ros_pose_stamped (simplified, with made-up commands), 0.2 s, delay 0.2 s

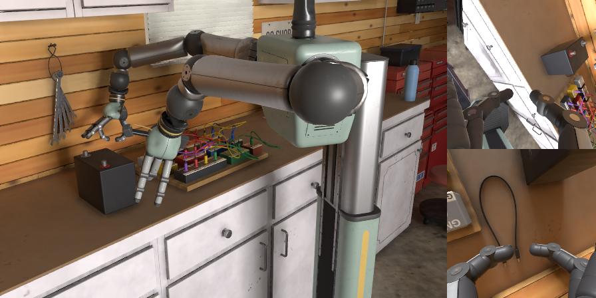R 575 -531 130, 21 25 -94, 91 31 29, 20, tips 0 -20 129, 23 103 129, 0 18 131, -23 102 129. L 501 113 261, 34 -52 -79, -15 -85 50, 23, tips 0 21 145, 23 -98 133, 0 -20 147, -23 -103 129. Base. Camera 576 1126 658, -24 -91 -33, -97 26 -2
right_pose: {position: {x: 0.5752, y: -0.5308, z: 0.1303}, orientation: {x: 0.564, y: 0.808, z: 0.168, w: 0.015}}
right_gripper: {position: 0.0201}
right_thumb: {thumb_x: 0.0000, thumb_y: -0.0198, thumb_z: 0.1285}
right_index: {index_x: 0.0230, index_y: 0.1025, index_z: 0.1291}
right_middle: {middle_x: 0.0000, middle_y: 0.0180, middle_z: 0.1306}
right_ring: {ring_x: -0.0230, ring_y: 0.1023, ring_z: 0.1292}
left_pose: {position: {x: 0.5012, y: 0.1129, z: 0.2606}, orientation: {x: 0.945, y: -0.024, z: 0.184, w: 0.269}}
left_gripper: {position: 0.0234}
left_thumb: {thumb_x: 0.0000, thumb_y: 0.0213, thumb_z: 0.1452}
left_index: {index_x: 0.0230, index_y: -0.0984, index_z: 0.1328}
left_middle: {middle_x: 0.0000, middle_y: -0.0197, middle_z: 0.1469}
left_ring: {ring_x: -0.0230, ring_y: -0.1028, ring_z: 0.1287}
base: {forward: 0.0000, left: 0.0000, turn_left: 0.000}

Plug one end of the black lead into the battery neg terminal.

right_pose: {position: {x: 0.5777, y: -0.6133, z: 0.0692}, orientation: {x: 0.547, y: 0.834, z: 0.068, w: 0.031}}
right_gripper: {position: 0.0203}
right_thumb: {thumb_x: 0.0000, thumb_y: -0.0197, thumb_z: 0.1286}
right_index: {index_x: 0.0230, index_y: 0.1026, index_z: 0.1291}
right_middle: {middle_x: 0.0000, middle_y: 0.0182, middle_z: 0.1307}
right_ring: {ring_x: -0.0230, ring_y: 0.1023, ring_z: 0.1293}
left_pose: {position: {x: 0.5014, y: 0.1130, z: 0.2602}, orientation: {x: 0.945, y: -0.024, z: 0.184, w: 0.270}}
left_gripper: {position: 0.0242}
left_index: {index_x: 0.0230, index_y: -0.1026, index_z: 0.1287}
left_middle: {middle_x: 0.0000, middle_y: -0.0208, middle_z: 0.1461}
left_ring: {ring_x: -0.0230, ring_y: -0.1029, ring_z: 0.1285}
base: {forward: -0.0001, left: 0.0001, turn_left: 0.000}
